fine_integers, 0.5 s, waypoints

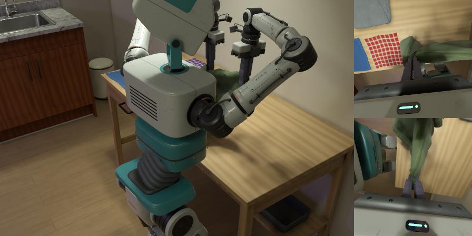R 360 -62 1135, -8 1 -100, 99 -8 -8, 8. L 376 151 1132, 2 0 -100, -9 -100 0, 4. Base. Camera -613 -928 1771, 51 68 -53, 79 -61 -2
35971,-6172,113543,-22631,-20822,833,780,37638,15126,113214,31364,-1361,344,358,0,0,0

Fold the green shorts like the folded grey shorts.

39213,-9359,109624,-22441,-20629,1266,459,40717,12066,109327,31336,-1363,543,0,2,9,3
